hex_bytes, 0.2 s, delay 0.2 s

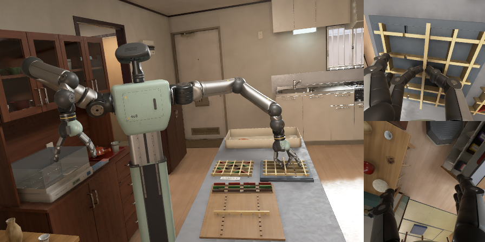R -473 330 1136, 0 100 0, 97 0 23, 126, tips 0 -75 145, 23 74 147, 0 74 147, -23 74 147. L 508 627 1539, 12 99 -5, -96 13 27, 0, tips 0 9 144, 23 -77 145, 0 -8 146, -23 -78 145. Base. Camera 687, -2 20 98, 99 11 0

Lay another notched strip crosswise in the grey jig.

8008008008008008000008008008008008008008008008008008008007FB7F6811800800800FFF800800800800800800800800800800800800800800800
